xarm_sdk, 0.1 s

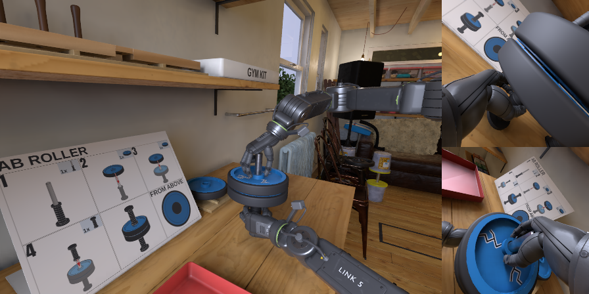R 498 -203 991, 0 0 -100, 95 33 0, 33, tips 12 15 105, 20 61 105, 5 61 105, -9 34 55, -18 33 50. L 497 -202 882, 11 -99 -9, -99 -12 7, 25, tips 13 -20 104, 22 -56 105, 4 -58 105, -9 -36 47, -18 -35 43. Base. Camera 487 410 1208, 18 -96 -23, -98 -19 2
right.set_servo_cartesian([497.9, -203.1, 991.4, -179.9, 0.1, 109.0])
right.set_gripper_position(351)
right.move_thumb(12.4, 15.4, 104.7)
right.move_index(20.4, 61.0, 105.4)
right.move_middle(5.4, 61.4, 105.2)
right.move_ring(-8.6, 34.0, 55.0)
right.move_little(-17.7, 32.7, 49.5)
left.set_servo_cartesian([497.3, -202.0, 881.5, 142.0, -83.2, -45.4])
left.set_gripper_position(261)
left.move_thumb(12.8, -19.7, 104.0)
left.move_index(21.7, -56.0, 105.4)
left.move_middle(4.1, -58.0, 105.2)
left.move_ring(-8.9, -35.9, 47.1)
left.move_little(-18.5, -35.5, 42.7)
base.move(0.0, 0.0, 0.0)

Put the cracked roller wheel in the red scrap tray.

right.set_servo_cartesian([498.4, -203.4, 992.6, -180.0, 0.1, 109.0])
right.set_gripper_position(180)
right.move_thumb(14.4, 34.7, 99.4)
right.move_index(19.4, 52.0, 103.4)
right.move_middle(5.4, 53.4, 102.2)
right.move_ring(-8.6, 34.0, 52.0)
right.move_little(-17.7, 32.5, 47.8)
left.set_servo_cartesian([497.3, -201.4, 879.0, 142.4, -83.0, -45.8])
left.set_gripper_position(105)
left.move_thumb(13.8, -50.9, 91.1)
left.move_index(17.8, -39.2, 99.3)
left.move_middle(4.4, -42.8, 98.2)
left.move_ring(-9.1, -36.2, 47.0)
left.move_little(-18.2, -35.5, 42.6)
base.move(0.0, 0.1, 0.0)
